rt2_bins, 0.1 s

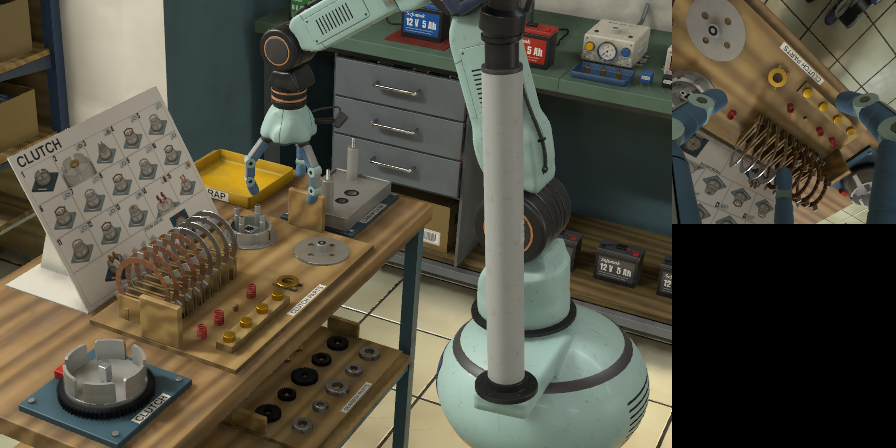R 409 -17 221, -1 0 -100, -19 98 0, 106, tips 0 -64 147, 52 30 147, -52 30 147. Base. Camera -481 1501 1049, 41 -79 -46, -88 -48 3

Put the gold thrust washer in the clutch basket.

0 129 127 110 129 128 133 98 128 130 128 126 127 128 130 127 128 128 128 128
